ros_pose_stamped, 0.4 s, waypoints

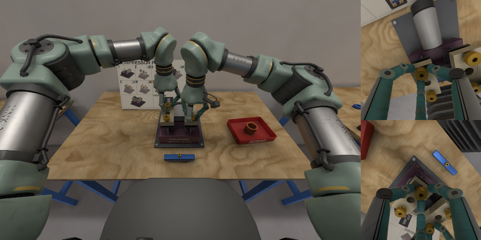R 467 -47 186, 0 0 -100, -20 98 0, 32, tips 0 -24 146, 21 12 146, -20 12 146. L 547 60 184, 0 1 -100, 19 -98 -1, 30, tips 0 23 146, 20 -11 146, -20 -12 146. Base. Head 0 45. Camera 108 0 529, 70 0 -71, 0 -100 0
right_pose: {position: {x: 0.4672, y: -0.0466, z: 0.1858}, orientation: {x: -0.098, y: 0.995, z: 0.001, w: 0.002}}
right_gripper: {position: 0.0321}
right_thumb: {thumb_x: 0.0000, thumb_y: -0.0242, thumb_z: 0.1461}
right_index: {index_x: 0.0211, index_y: 0.0121, index_z: 0.1463}
right_middle: {middle_x: -0.0202, middle_y: 0.0121, middle_z: 0.1457}
left_pose: {position: {x: 0.5471, y: 0.0597, z: 0.1844}, orientation: {x: -0.995, y: -0.096, z: -0.002, w: 0.003}}
left_gripper: {position: 0.0304}
left_thumb: {thumb_x: 0.0000, thumb_y: 0.0235, thumb_z: 0.1459}
left_index: {index_x: 0.0200, index_y: -0.0110, index_z: 0.1459}
left_middle: {middle_x: -0.0200, middle_y: -0.0117, middle_z: 0.1458}
base: {forward: 0.0000, left: 0.0000, turn_left: 0.000}
head: {pan: 0.001, tilt: 0.787}

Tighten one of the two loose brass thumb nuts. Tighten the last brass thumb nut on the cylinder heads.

right_pose: {position: {x: 0.4676, y: -0.0468, z: 0.1868}, orientation: {x: -0.636, y: 0.772, z: 0.000, w: 0.003}}
right_gripper: {position: 0.0346}
right_thumb: {thumb_x: 0.0000, thumb_y: -0.0253, thumb_z: 0.1461}
right_index: {index_x: 0.0216, index_y: 0.0127, index_z: 0.1462}
right_middle: {middle_x: -0.0219, middle_y: 0.0125, middle_z: 0.1468}
left_pose: {position: {x: 0.5475, y: 0.0595, z: 0.1856}, orientation: {x: -0.771, y: -0.637, z: -0.001, w: 0.000}}
left_gripper: {position: 0.0345}
left_thumb: {thumb_x: 0.0000, thumb_y: 0.0256, thumb_z: 0.1469}
left_index: {index_x: 0.0220, index_y: -0.0127, index_z: 0.1469}
left_middle: {middle_x: -0.0221, middle_y: -0.0127, middle_z: 0.1463}
base: {forward: 0.0000, left: -0.0001, turn_left: -0.001}
head: {pan: 0.003, tilt: 0.785}
